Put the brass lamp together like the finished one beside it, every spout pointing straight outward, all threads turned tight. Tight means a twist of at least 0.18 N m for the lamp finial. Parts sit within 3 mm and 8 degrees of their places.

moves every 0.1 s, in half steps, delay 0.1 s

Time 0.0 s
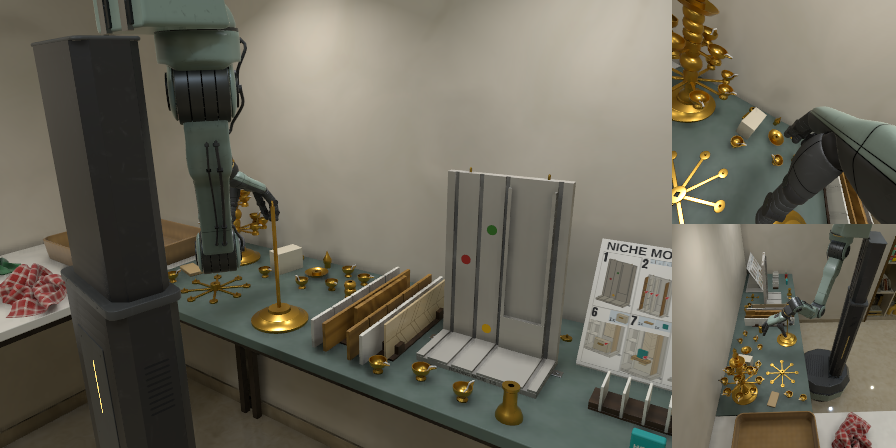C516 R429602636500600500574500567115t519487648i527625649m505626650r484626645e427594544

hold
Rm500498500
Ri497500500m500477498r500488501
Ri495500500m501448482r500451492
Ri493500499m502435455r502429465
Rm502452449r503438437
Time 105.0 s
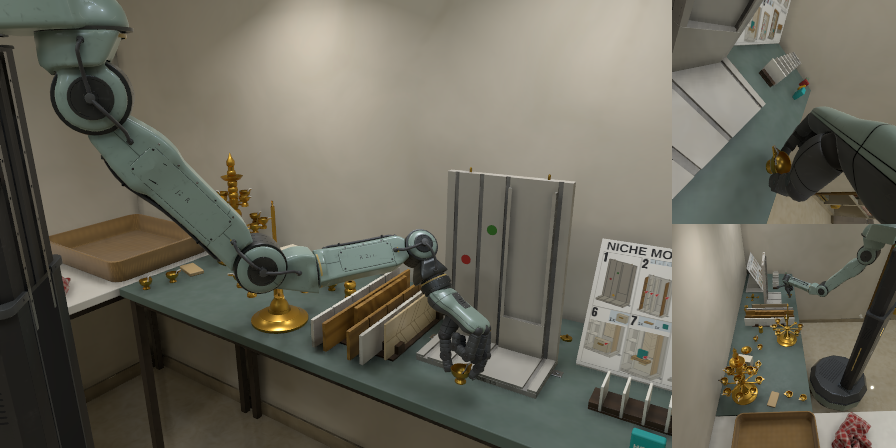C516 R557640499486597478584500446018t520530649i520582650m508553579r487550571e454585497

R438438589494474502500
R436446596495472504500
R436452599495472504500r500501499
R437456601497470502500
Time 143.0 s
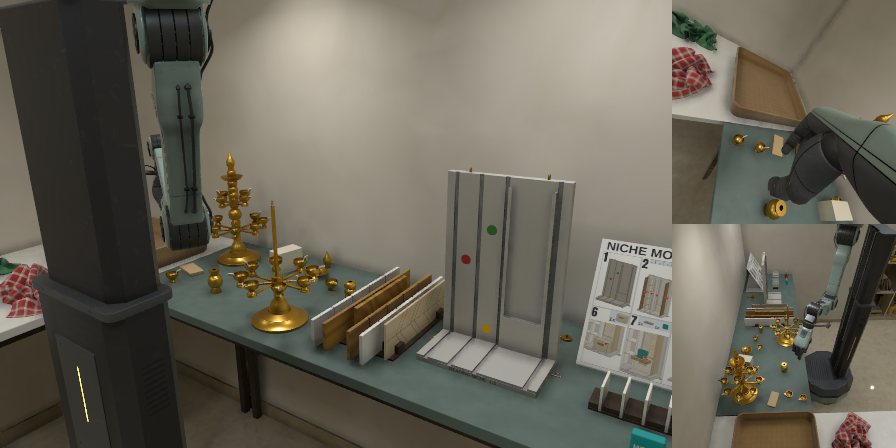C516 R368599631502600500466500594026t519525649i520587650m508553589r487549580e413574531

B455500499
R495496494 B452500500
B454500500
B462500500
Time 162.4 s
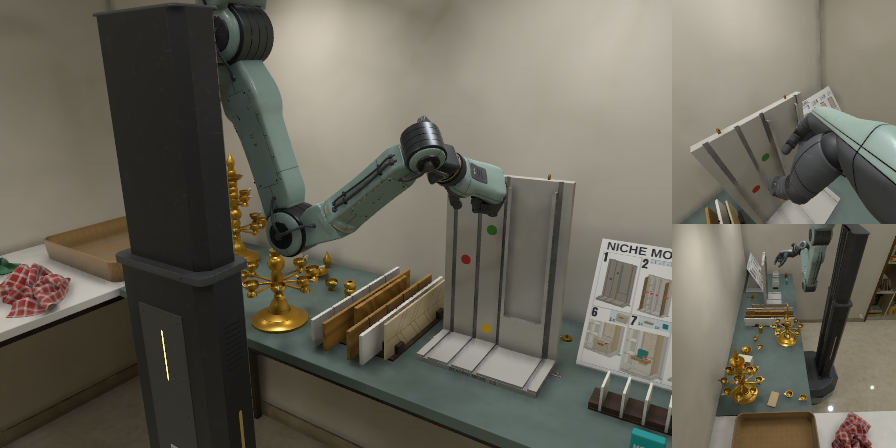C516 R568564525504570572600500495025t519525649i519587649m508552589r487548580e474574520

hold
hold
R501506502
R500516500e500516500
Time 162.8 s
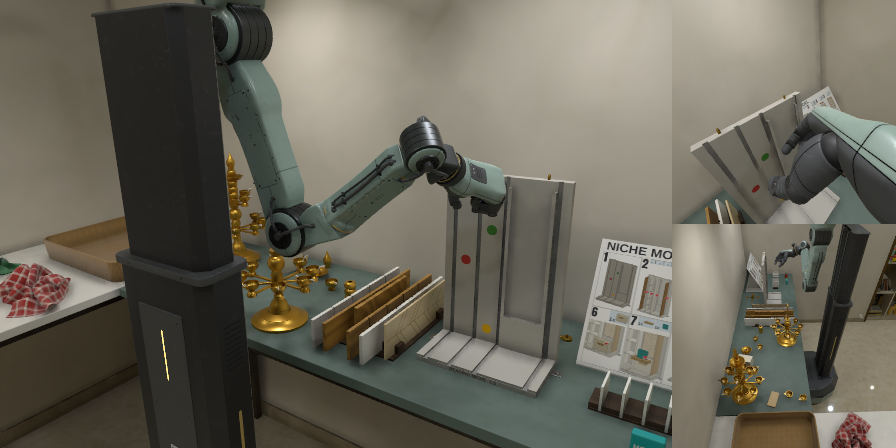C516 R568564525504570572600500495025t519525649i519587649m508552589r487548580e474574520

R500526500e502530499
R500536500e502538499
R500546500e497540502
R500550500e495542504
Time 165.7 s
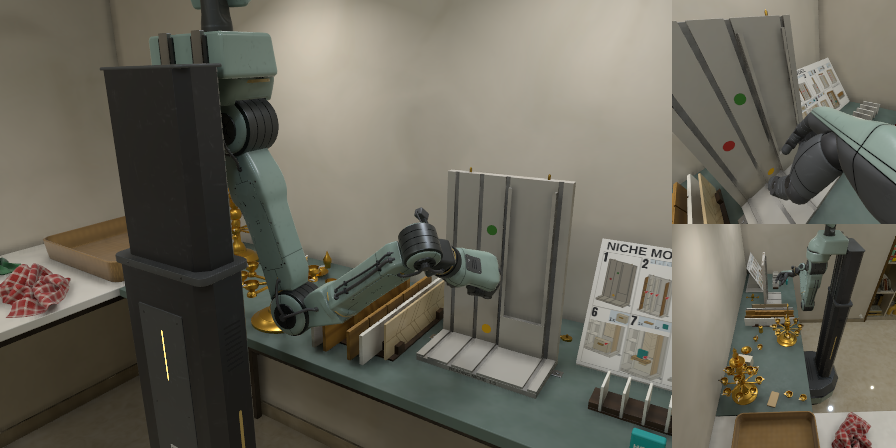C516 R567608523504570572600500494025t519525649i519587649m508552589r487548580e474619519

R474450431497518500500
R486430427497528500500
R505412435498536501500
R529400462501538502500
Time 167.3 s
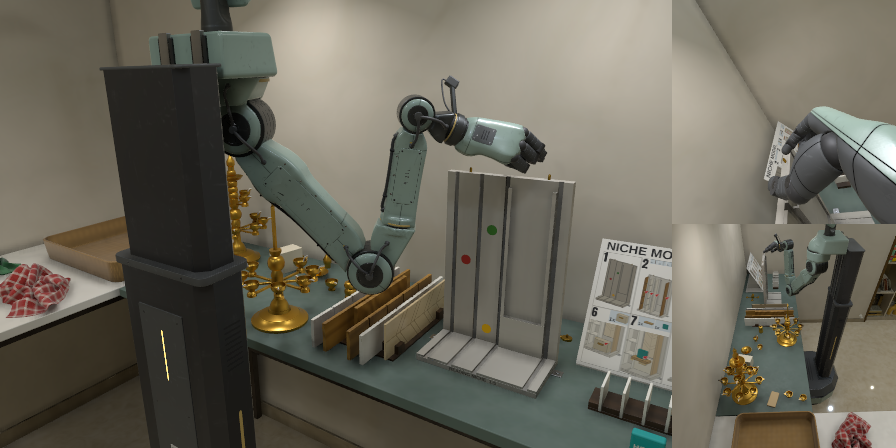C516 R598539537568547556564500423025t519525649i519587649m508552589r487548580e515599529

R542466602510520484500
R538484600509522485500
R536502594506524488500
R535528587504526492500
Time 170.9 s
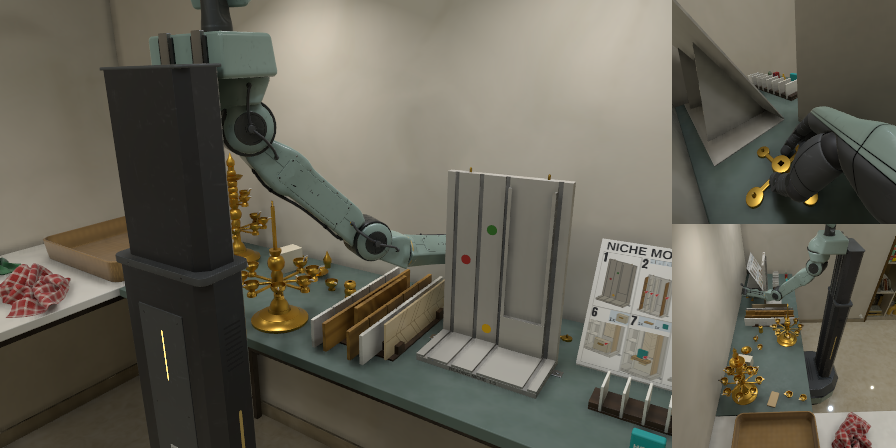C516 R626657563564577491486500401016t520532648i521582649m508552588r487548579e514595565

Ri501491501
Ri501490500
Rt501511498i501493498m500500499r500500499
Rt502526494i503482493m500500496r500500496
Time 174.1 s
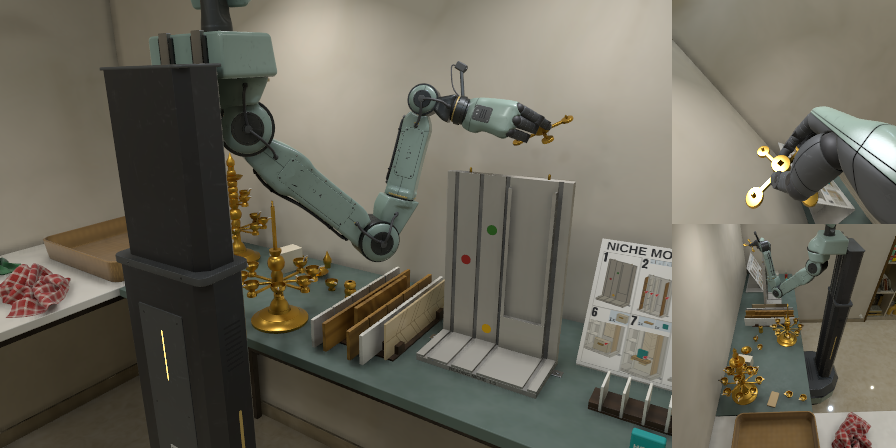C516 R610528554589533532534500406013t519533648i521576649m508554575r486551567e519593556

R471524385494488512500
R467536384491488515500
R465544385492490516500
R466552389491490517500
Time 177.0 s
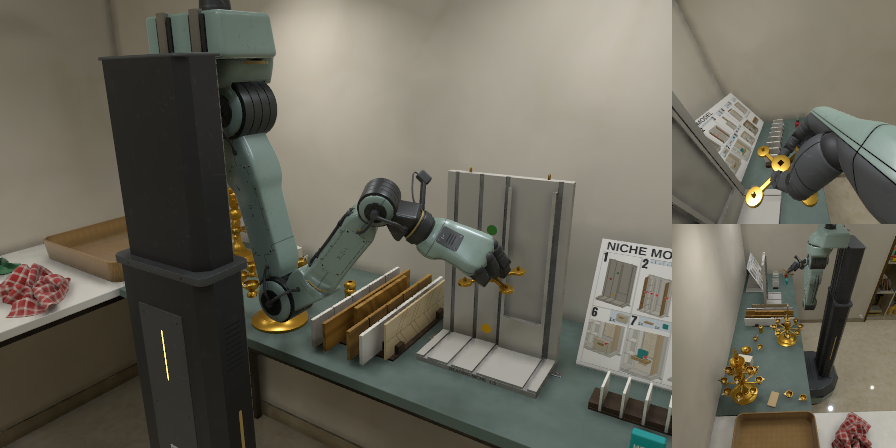C516 R570586492554569548566500425013t519533648i521577649m508554575r486551567e468609521

R500460500e498460501
R500458500e500460500
R500460500e498460501
R500460500e497460502
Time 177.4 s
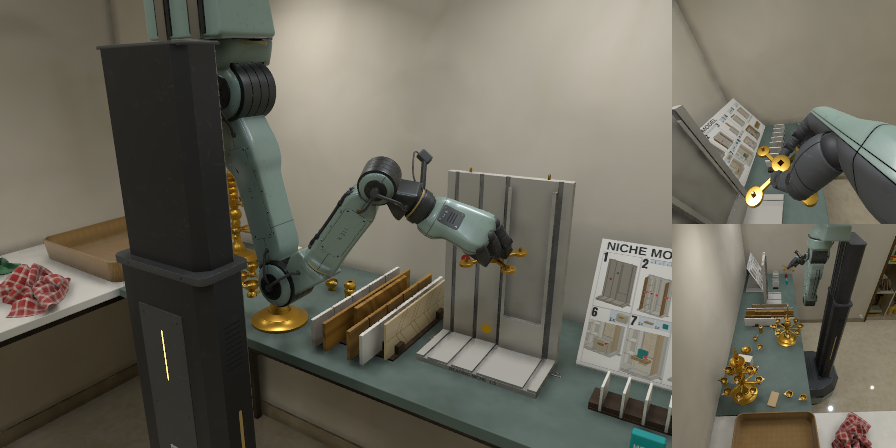C516 R570578492554570548566500425013t519533648i521577649m508554575r486551567e468602521

R498458501e500458500
R498458501e498460501
R500458500e500460500
R500460500e498460501
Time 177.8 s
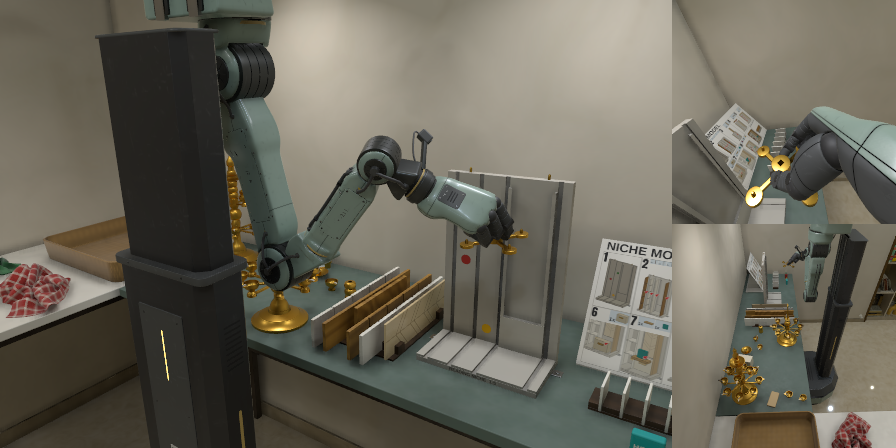C516 R570568492554570548566500425013t519533648i521577649m508554575r486551567e468593521

R500458500e500460500
R500458500e500460500
R500460500e498460501
R500464500e495460504
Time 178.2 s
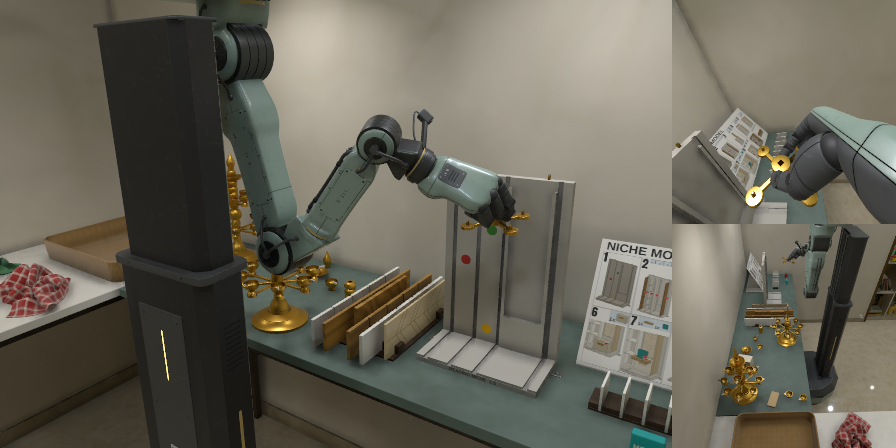C516 R570559492554569548566500425013t519533648i521577649m508554575r486551567e468584521

R500472500e491462507
R498484501e494478505
hold
hold
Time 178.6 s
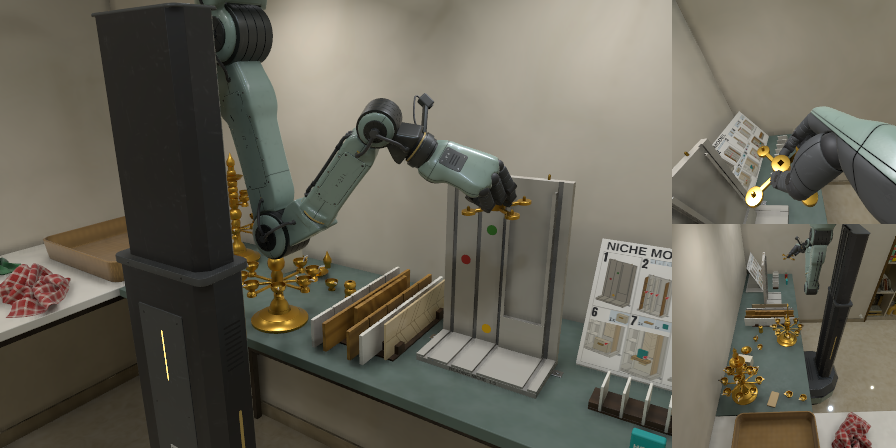C516 R570553492554570548566500425013t519533648i521577649m508554575r486551567e467576522

hold
hold
R499498498
B500500499
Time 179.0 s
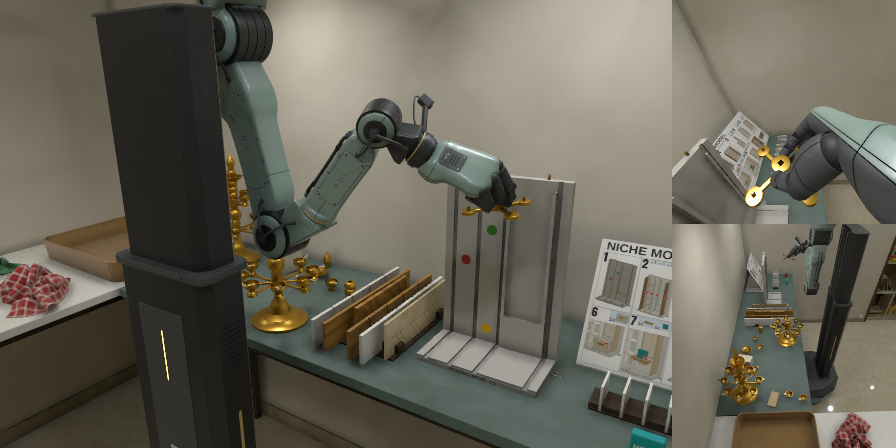C516 R570553492554570548566500425013t519533648i521577649m508554575r486551567e467576522

B498500495
B495500487
B493500479
B491500472
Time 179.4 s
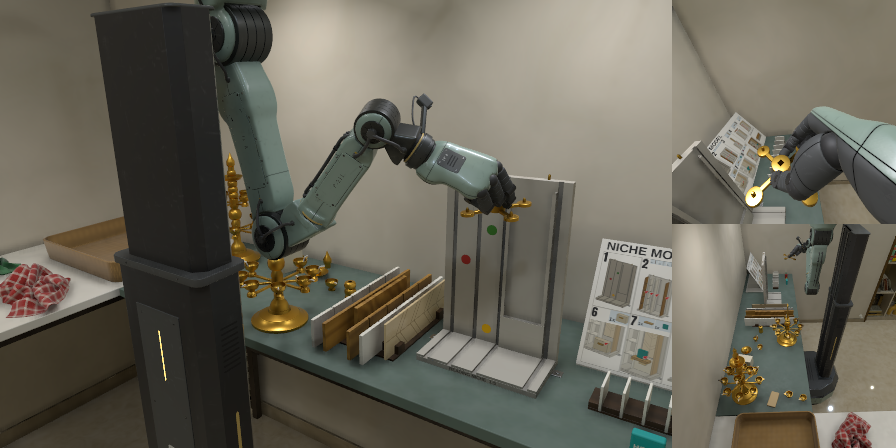C516 R569554488555570546564500423013t519533648i521577649m508554575r486551567e466576521

B488500466
R499498498 B485501459
B484501453
R498498497 B482501449
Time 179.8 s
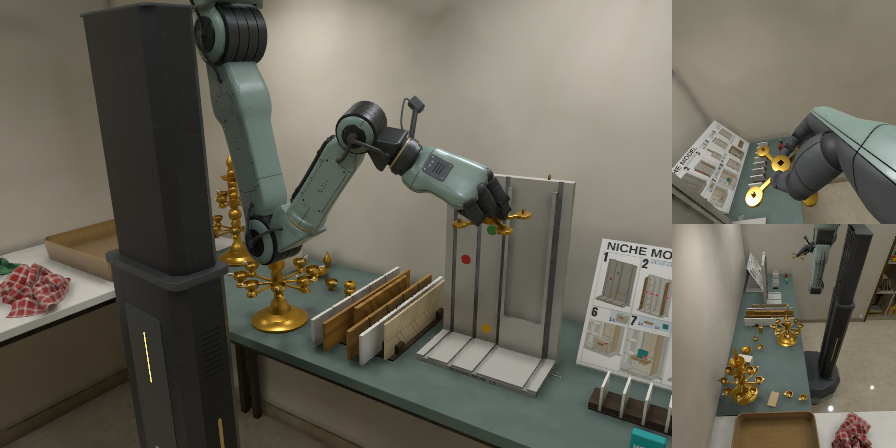C516 R561553469560570540555500417013t519533648i521577649m508554575r486551567e463576514

B480501445
B479501441
B478501438
B477501435
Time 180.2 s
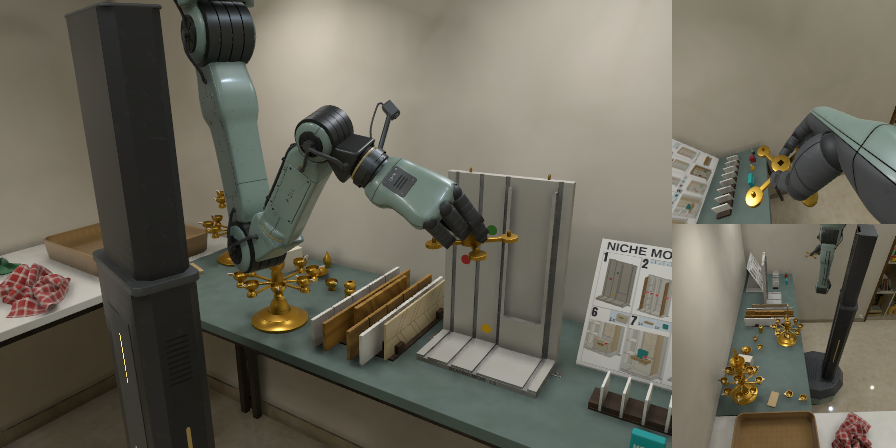C516 R545553441566570529540500408013t519533648i521577649m508554575r486551567e457576503

B476502433
B476502433
B477502435
B477502436
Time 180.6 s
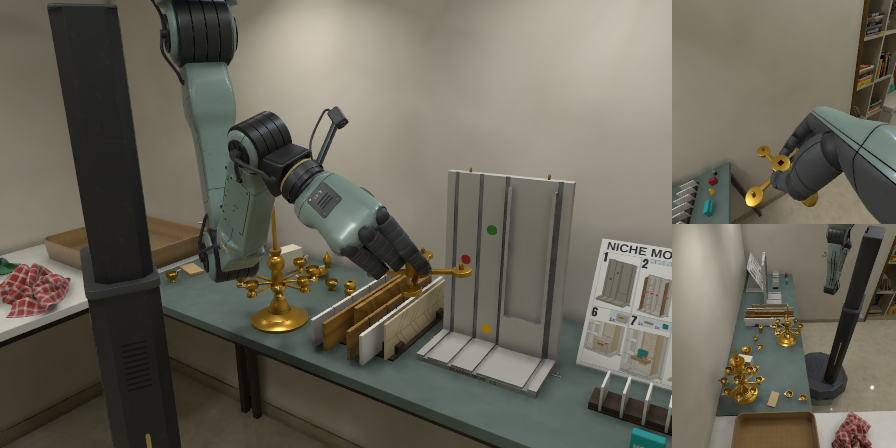C516 R519553412570569515520500402013t519533648i521577649m508554575r486551567e446576491

B478502438
B479501441
B480501444
B481501446
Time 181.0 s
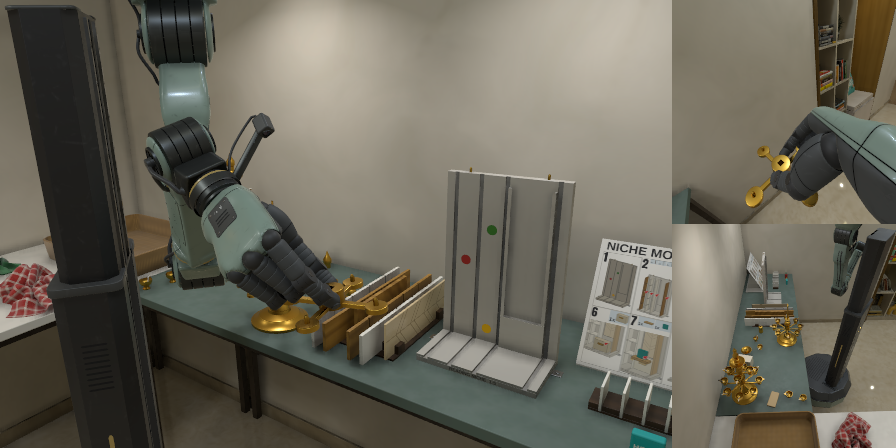C516 R491553392572569501502500400013t519533648i521577649m508554575r486551567e434576482

B482501451
B485501458
B487501464
B489501470
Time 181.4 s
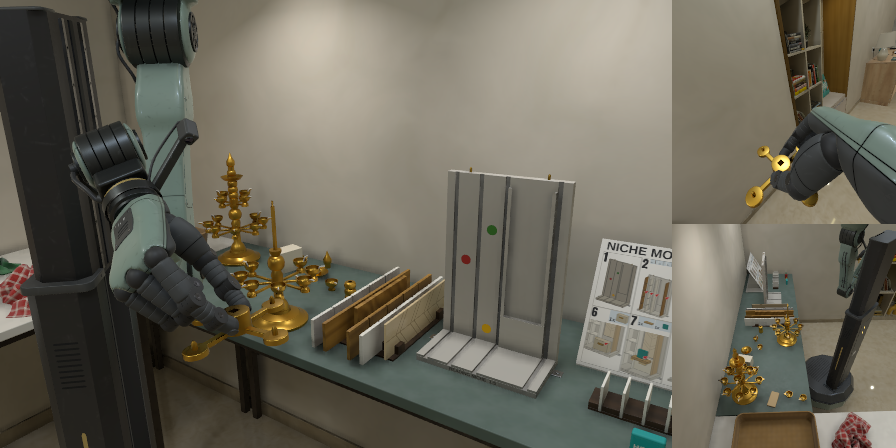C516 R467553379571569491487500401013t519533648i521577649m508554575r486551567e424576477

B492501476
B495501484
R504500502 B497501491
B496501499
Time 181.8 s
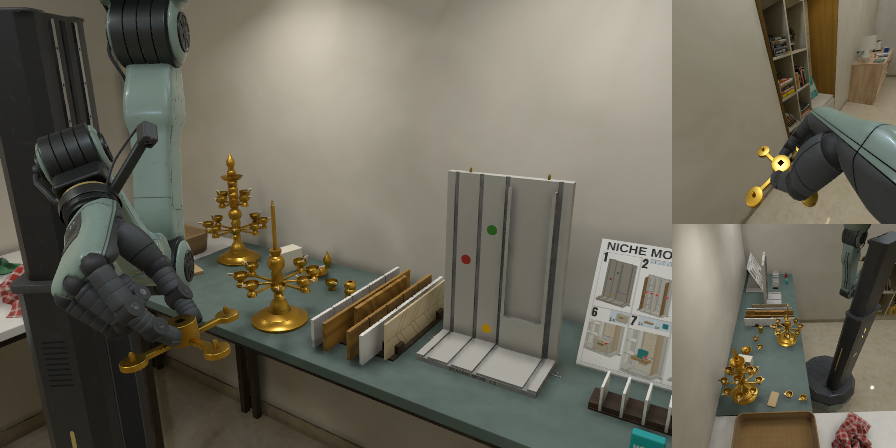C516 R457553375571569486481500402013t519533648i521577649m508554575r486551567e418576475

B489500510
B477500523
B465499536
R490496500 B456499546
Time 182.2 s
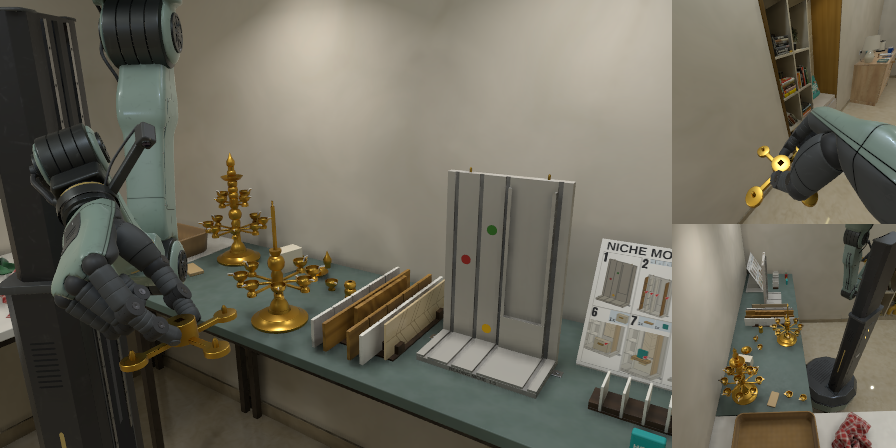C516 R456554377571570489484500401013t519533648i521577650m508554575r486551567e414576475

B450498552
B447497554
B448497553
B452498547
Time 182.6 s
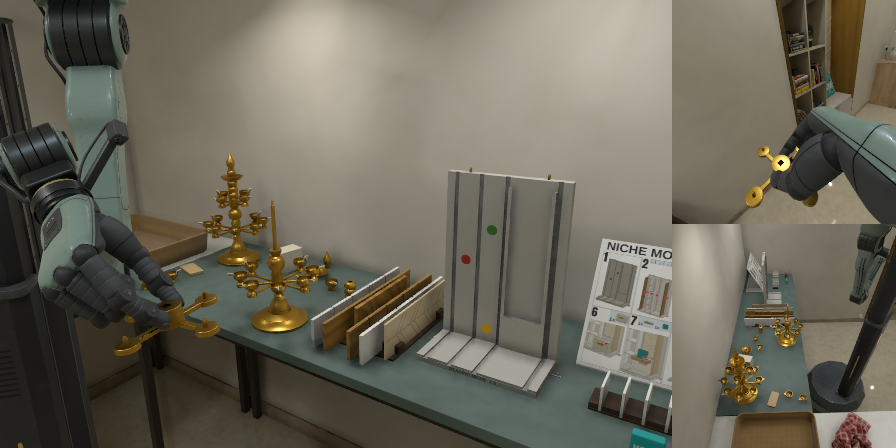C516 R450553386572569501501500400013t519533648i521577650m508554575r486551567e391576475

B460498540
B470499532
B481499519
R507502502 B493499507
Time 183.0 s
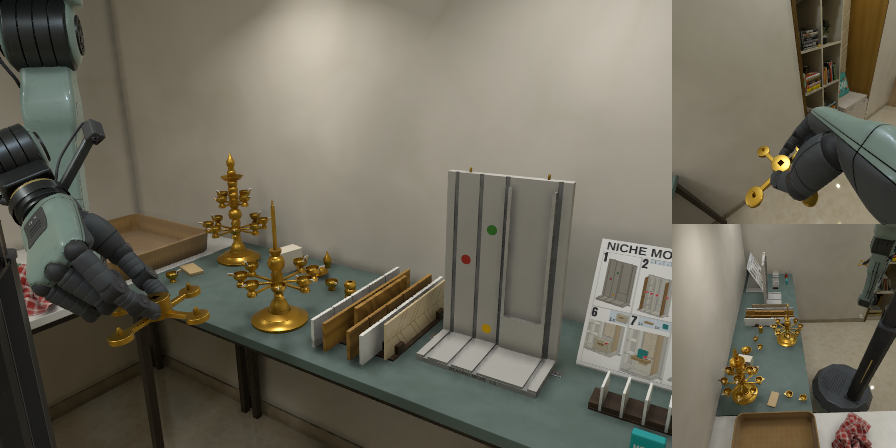C516 R445553389572569508511500401013t519533648i521577650m508554575r486551567e380576474

R506502501 B500499503
B501499506
B500499513
B500499519
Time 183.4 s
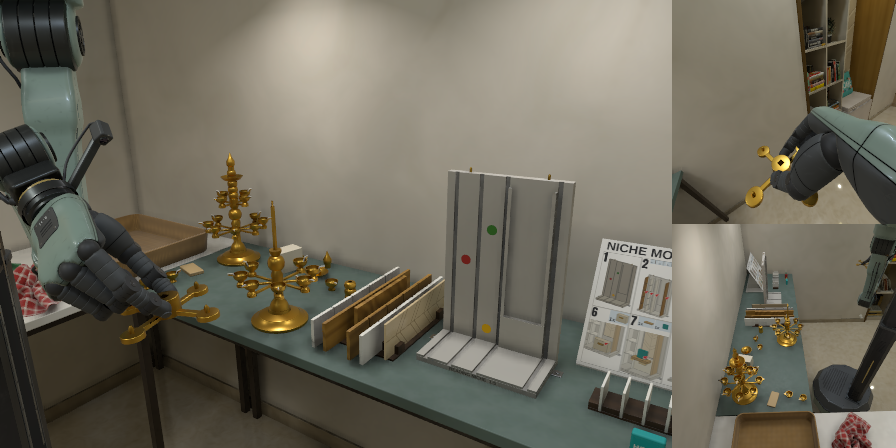C516 R449554392571570510514500401013t519533648i521577650m508554575r486551567e379576474

B500499524
B500499529
B500499534
R502498503 B500499539
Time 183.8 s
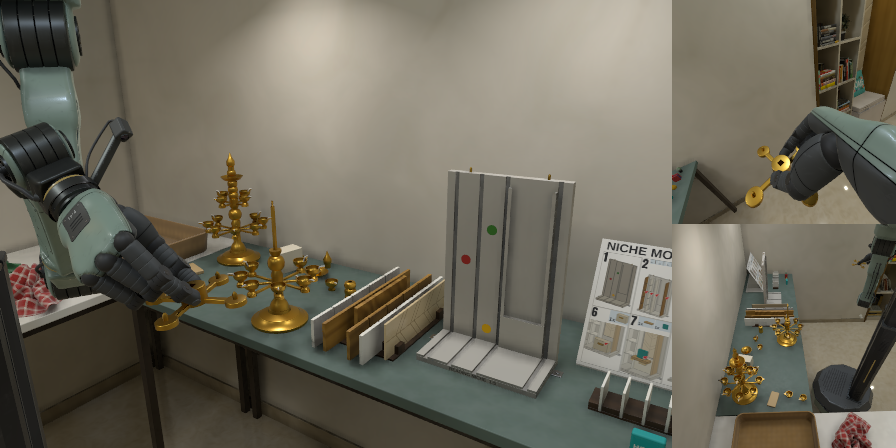C516 R455553399570569515521500402013t519533648i521577650m508554575r486551567e380576476

B500499544
B500499548
B500499551
B500499554
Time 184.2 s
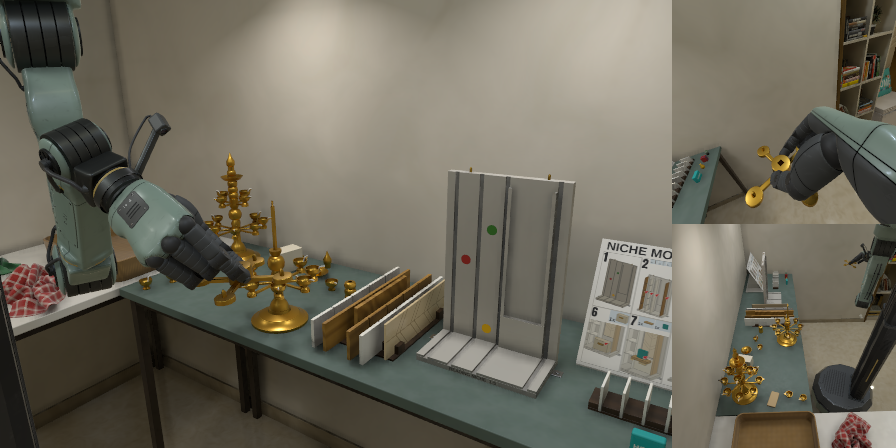C516 R468553417567569526536500407013t519533648i521577650m508554575r486551567e382576481

R501500502 B500499558
B500499561
B500499563
B500499565
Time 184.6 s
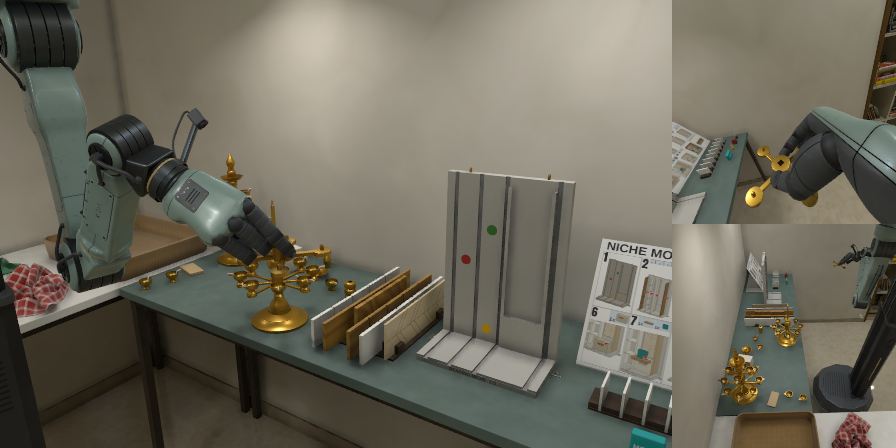C516 R478553436562570537551500414013t519533648i521577650m508554575r486551567e382576485

B500499567
B501499568
B501499568
B501499569
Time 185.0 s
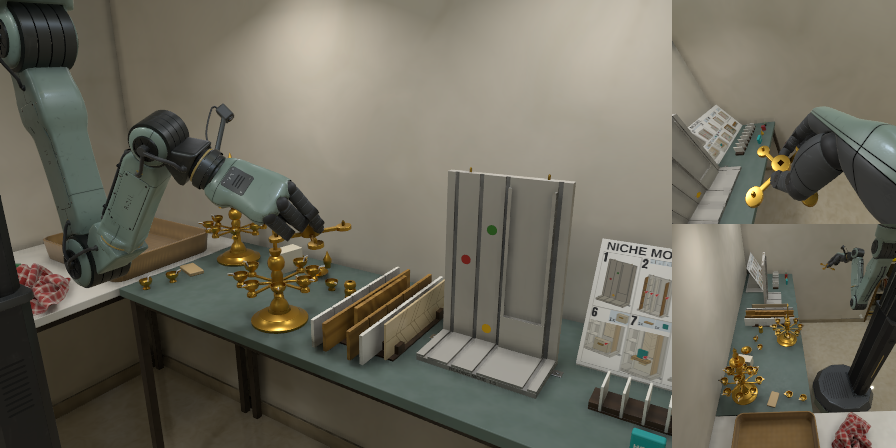C516 R486553463553570548567500426013t519533648i521577650m508554575r486551567e383576491

B500499570
B500499570
B500499568
B501499566
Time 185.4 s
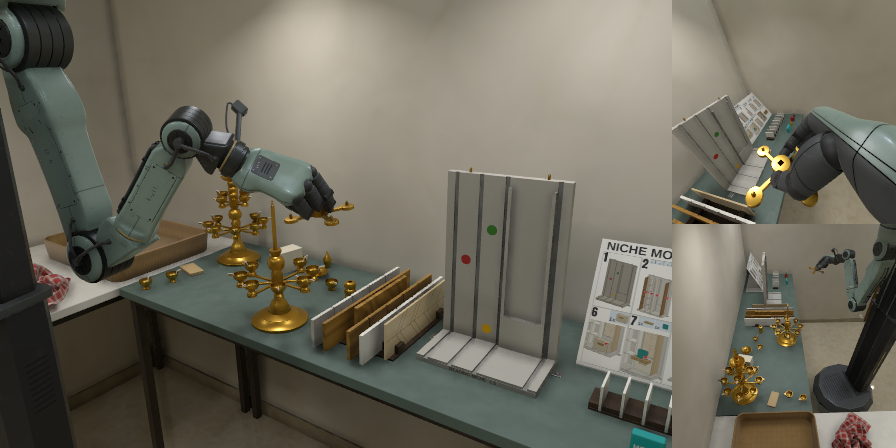C516 R488553496540570560583500444013t519533648i521577650m508554575r486551567e381576498

B501499565
B501499563
B501499560
B501499558
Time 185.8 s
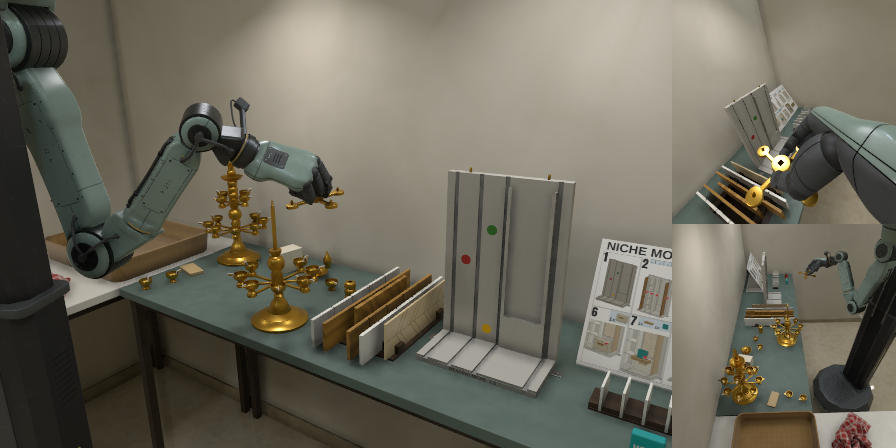C516 R485553519529570566591500459013t519533648i521577650m508554575r486551567e379576502

B501499555
B501499551
B500499547
B500499543
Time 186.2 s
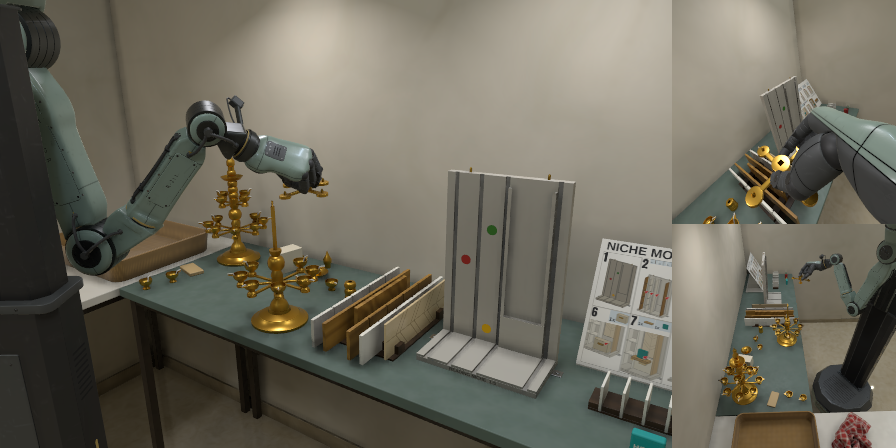C516 R478553541518570570597500475013t519533648i521577650m508554575r486551567e376576507

B501499538
R500500497 B501499534
B501499530
B501499524
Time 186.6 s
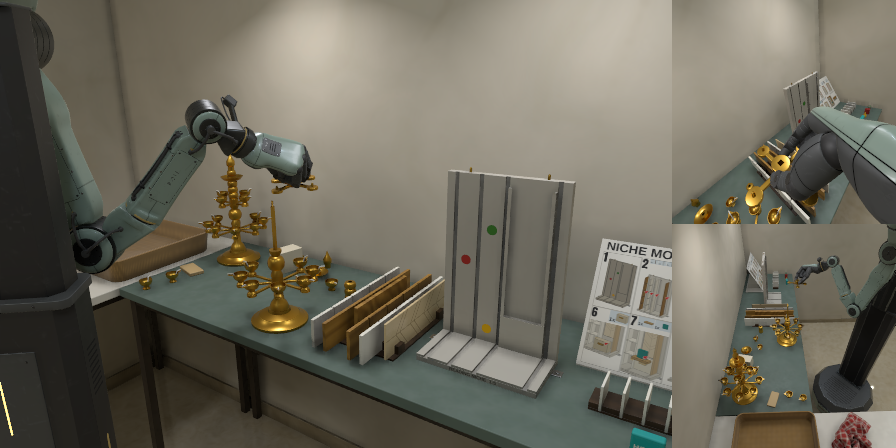C516 R471553554510570571599500486013t519533648i521577650m508554575r486551567e374576509

B501499519
B500499514
R500498497 B500499509
B501499503
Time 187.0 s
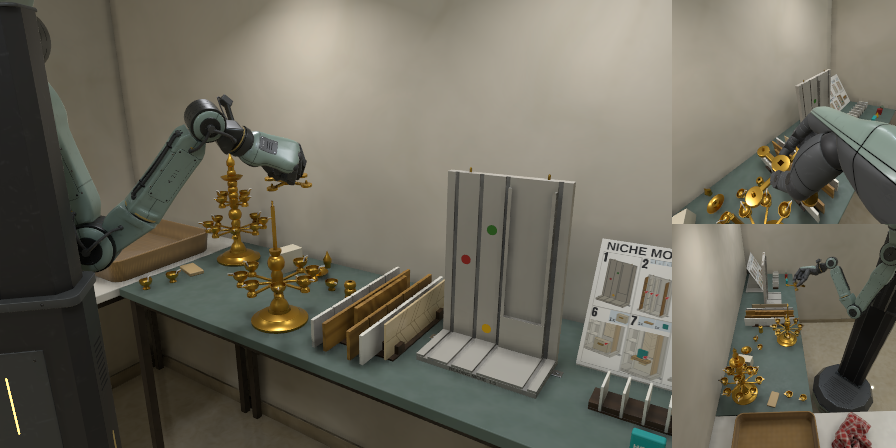C516 R467553561506570572600500492013t519533648i521577650m508554575r486551567e372576511

B508499500
B520499500
B533499506
B543500514
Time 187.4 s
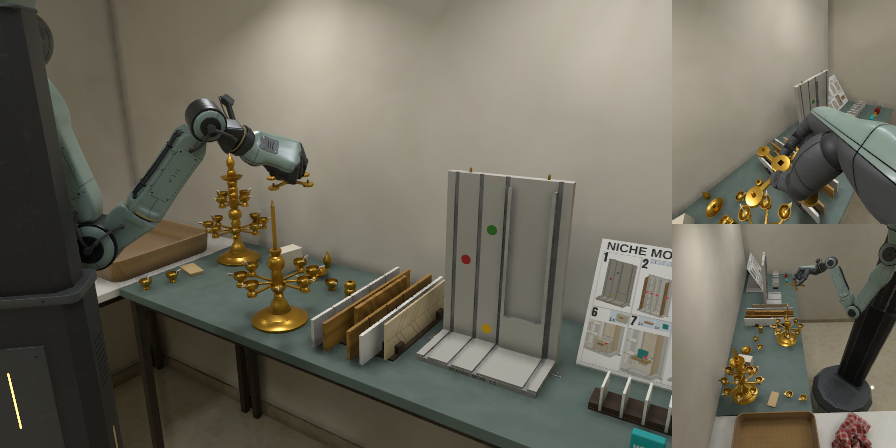C516 R468553562507569572599500489013t519534648i521577650m508554575r486551567e372576514

B549501515
B551501514
B548501511
B540502510
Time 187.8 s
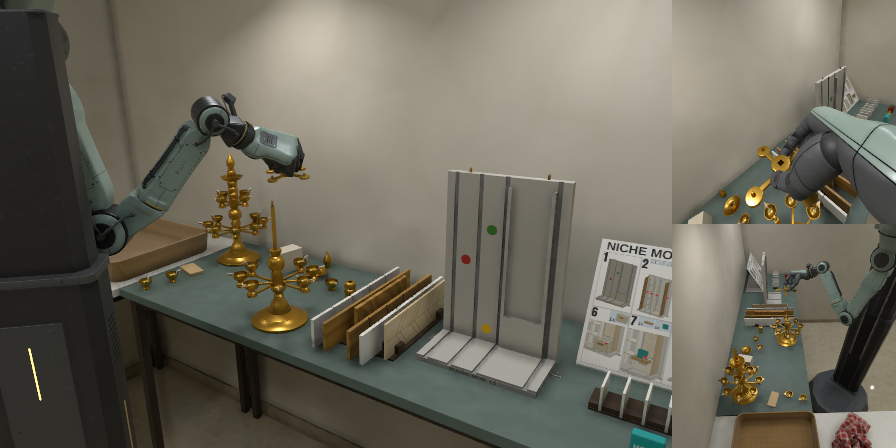C516 R464553586507570571600500490013t519533648i521577650m508554575r486551567e369576535

B530502510
B516502507
hold
hold
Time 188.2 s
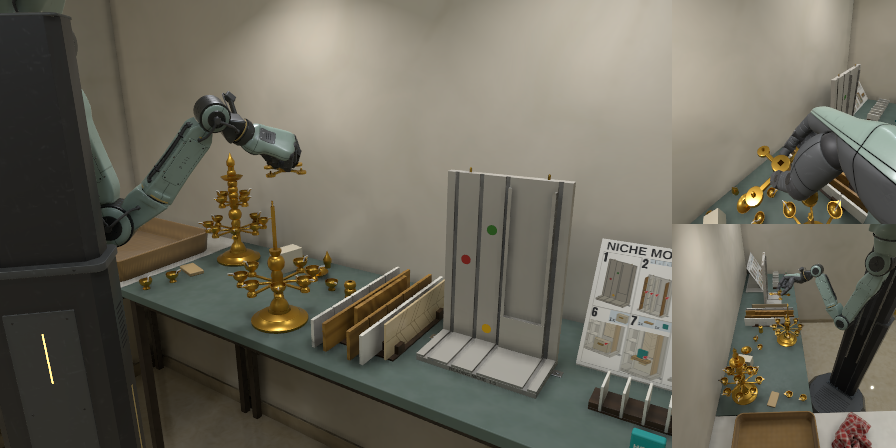C516 R461554600506570571600500492013t519533648i521577650m508554575r486551567e367576548

hold
hold
hold
hold
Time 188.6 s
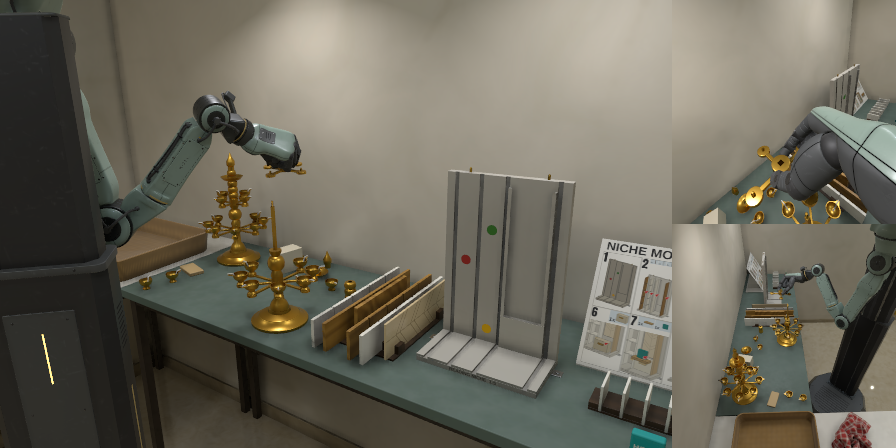C516 R462553598505569572600500492013t519533648i521577650m508554575r486551567e367576548

hold
hold
R492512486497502500500 B500500500
R481528476494506499500
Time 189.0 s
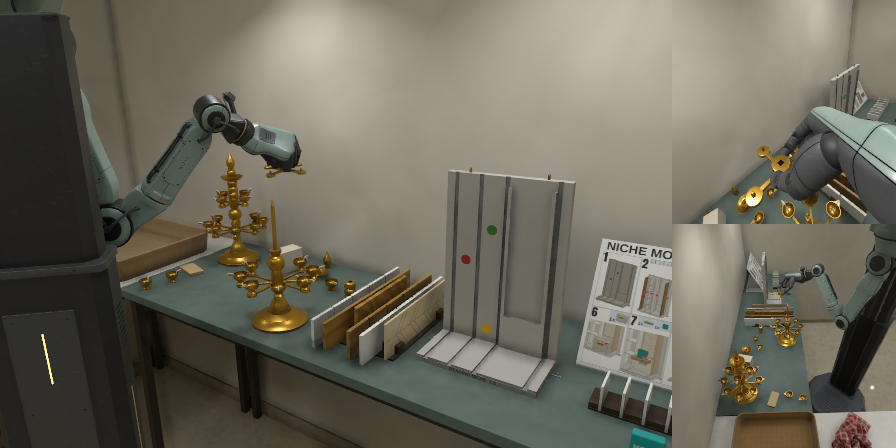C516 R462554597506570572600500492013t519534648i521577650m508554575r486551567e367576548

R470546465490508500500
R464558457486508501500
R468556466488506501500
R481542479494504502500
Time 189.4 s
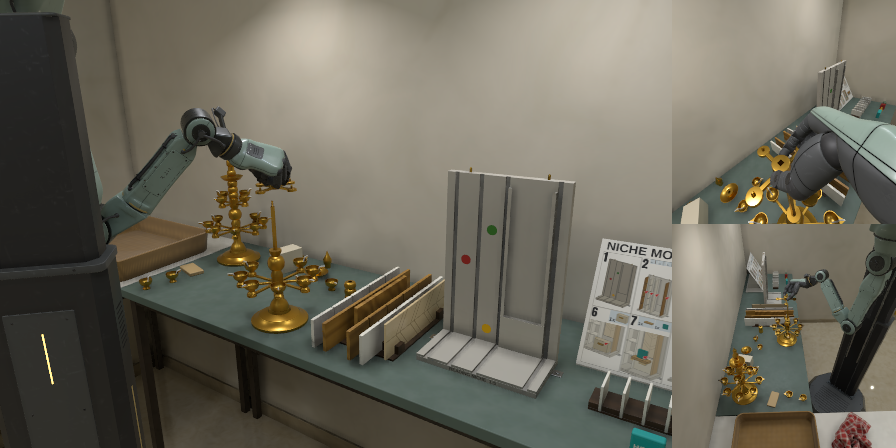C516 R455565590509575565599500486013t519533648i521577650m508554575r486551567e355578546

R492524493t505539484i507465485
hold
hold
hold
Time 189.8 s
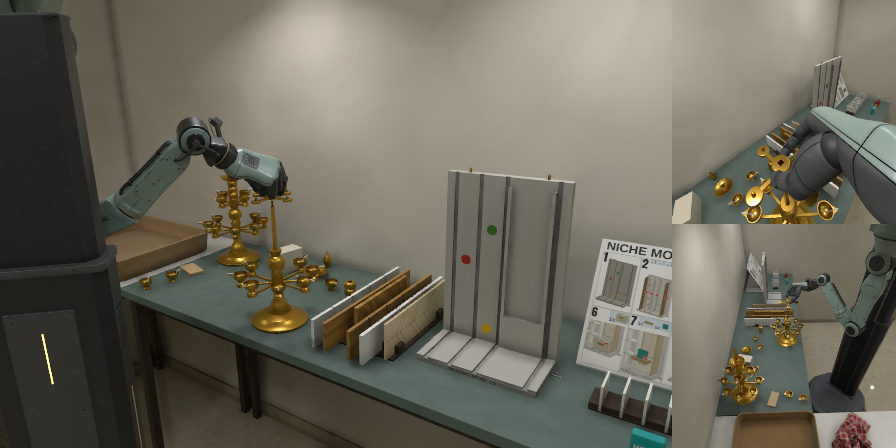C516 R454569588509576564599500485013t519534648i521577650m508554575r486551567e349579546

R499498498
R500502500
R501508502500498500500
R501510502500496500500
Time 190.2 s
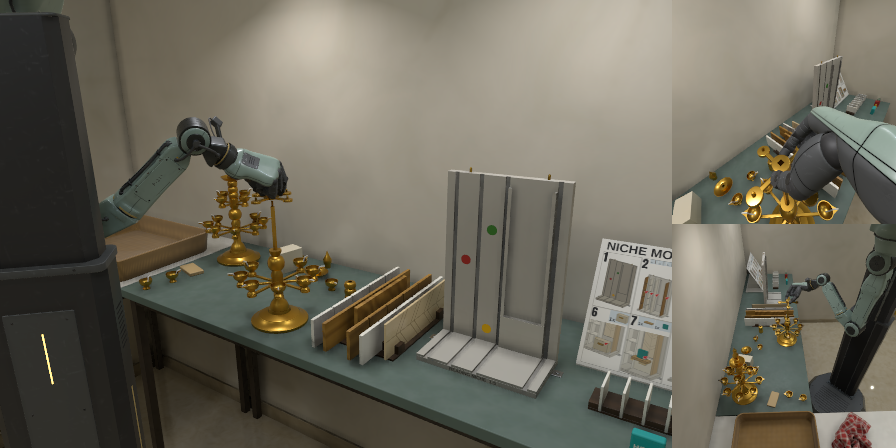C516 R454570588509576564599500485013t519534648i521577650m508554575r486551567e349579546

R502510499
R500510500501498502500
R500510500
R500510500
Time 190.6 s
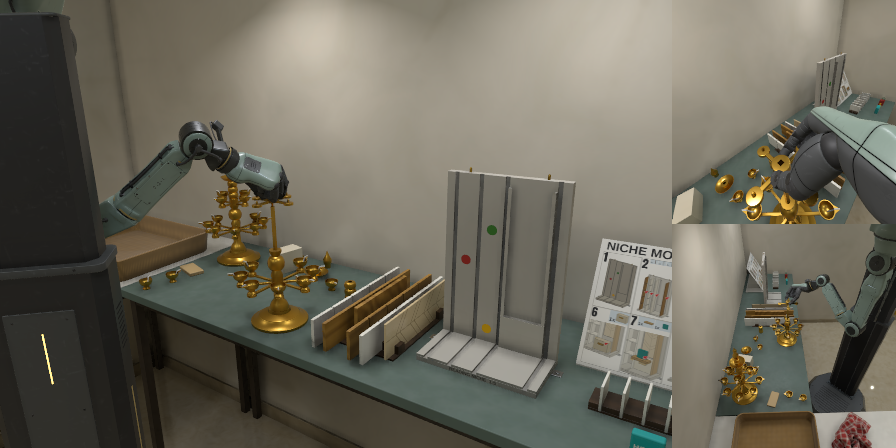C516 R454572588507576564599501487013t519534648i521577650m508554575r486551567e348579545

R500510500
R500510500
R499510498
R499510498
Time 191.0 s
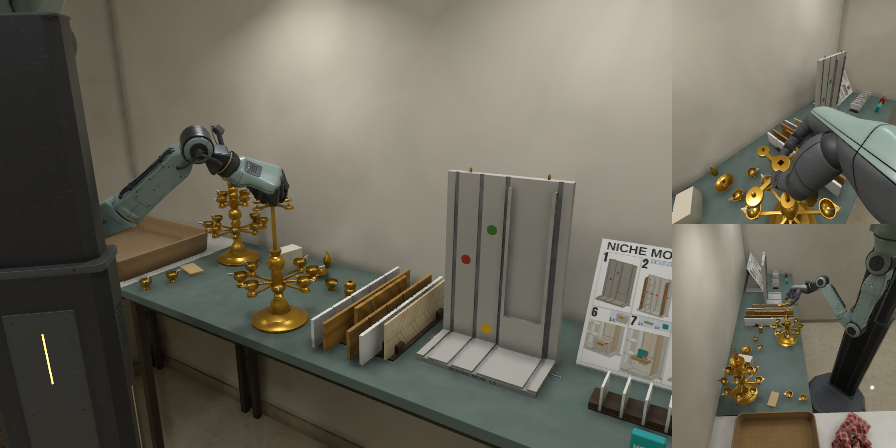C516 R454575588507576564599501487013t519534648i521577650m508554575r486551567e346579545

R500510500
R500510500
R500510500
R502508499
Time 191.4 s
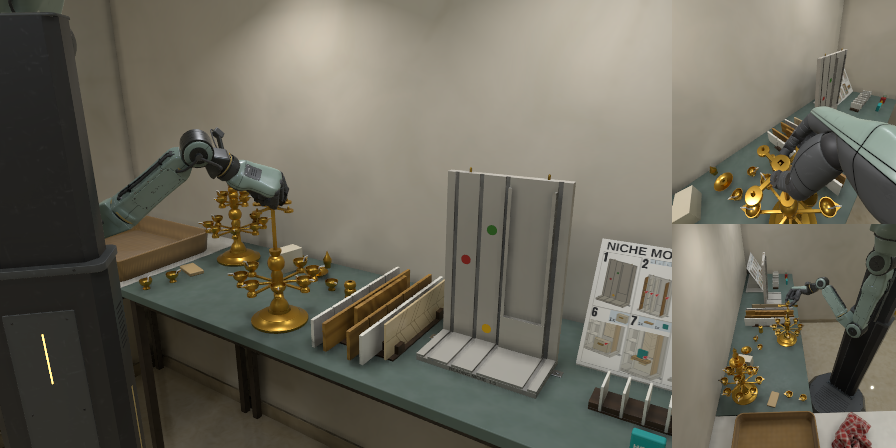C516 R453576588507576565599501487013t520534648i521577650m508554575r486551567e345579545

hold
hold
R502514499
R502532499
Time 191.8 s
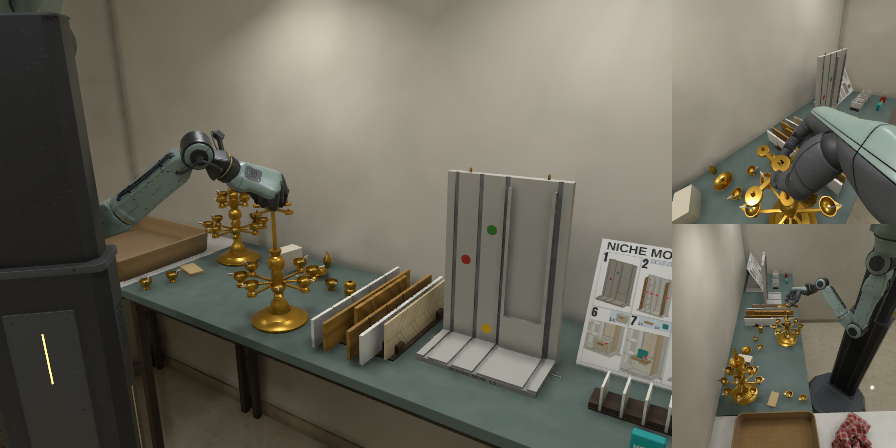C516 R454578588507576564599501488013t520533648i521577650m508554575r486551567e344579545

R502554499
R502570499
R502576499
R500574497
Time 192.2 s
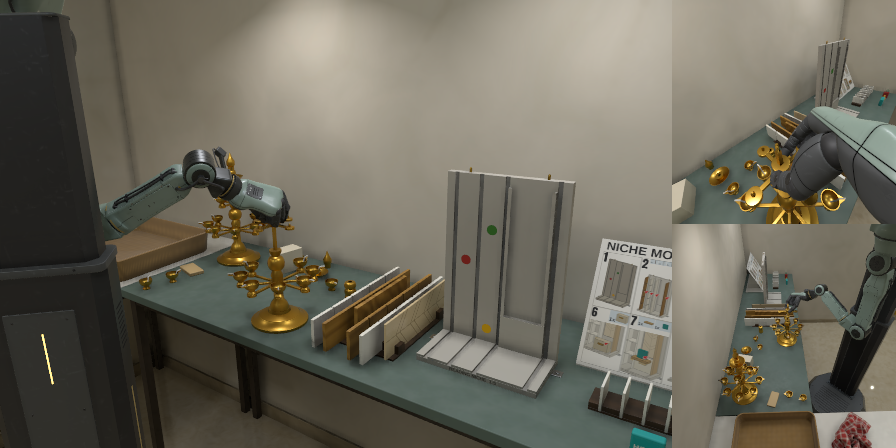C516 R454590589507576564599501488013t519534648i521577650m508554575r486551567e340579545

R500556497
R500538497
R502526499
R502522499
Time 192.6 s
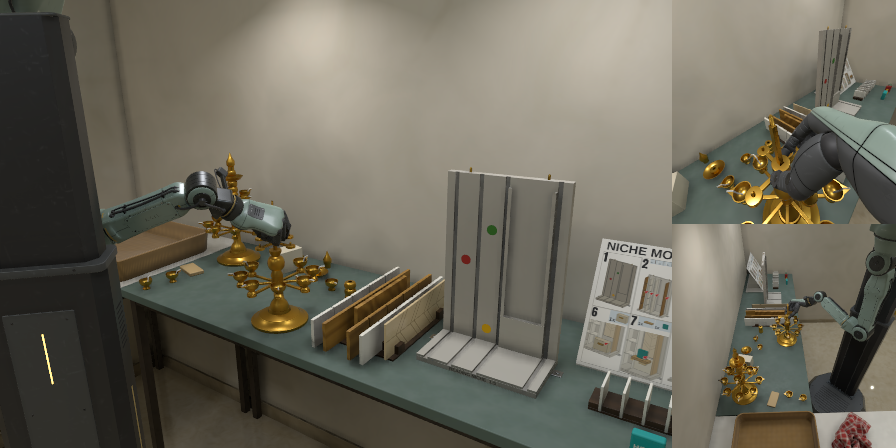C516 R454602589507576564599501488013t519533648i521577649m508554575r486551567e335579544

R502518499
R502516499
R502510499
hold
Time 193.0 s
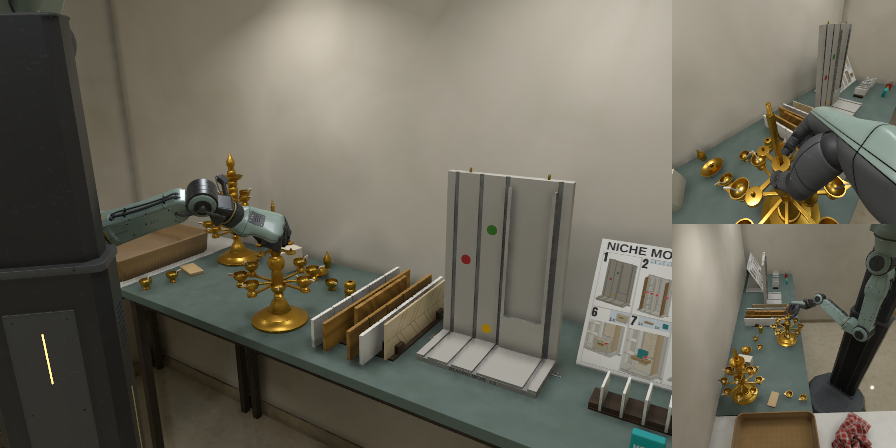C516 R454605589507576565599501488013t519533648i521577649m508554575r486551567e335579544

R502502499500500500500
hold
Rt503530489i505473490
Rt501511498i502491498
R502500499t500499500i500501500
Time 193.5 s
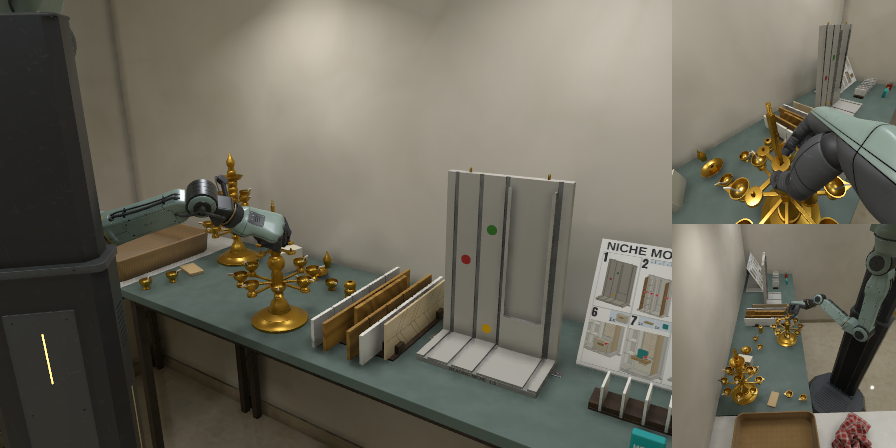C516 R454605588507576565599501488013t520533648i521577650m508554575r486551567e334579544

hold
Ri499501500
Rt500500499
Rt500498500i500503500
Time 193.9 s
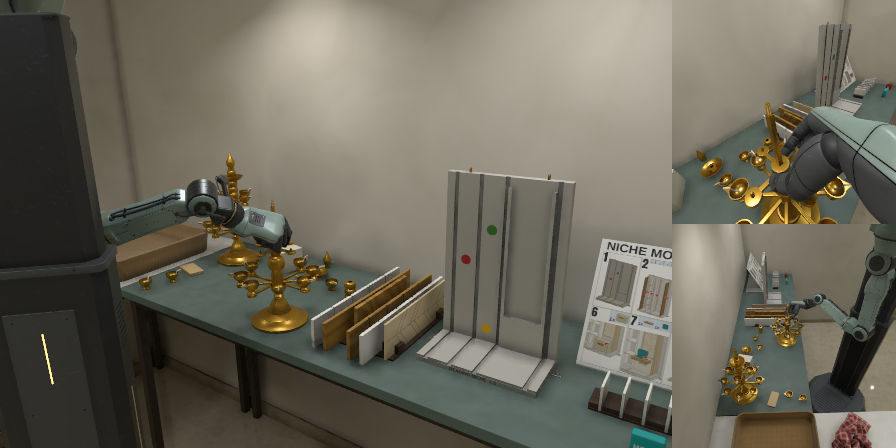C516 R454605588507576565599501488017t520530649i521579650m508554575r486551567e335579544

Rt500495500i499507500m500499504r500499504
Rt500495500i499507500m500498508r500499506
Rt500498500i499504500m500498509r500499506
Rm500499509r500499507
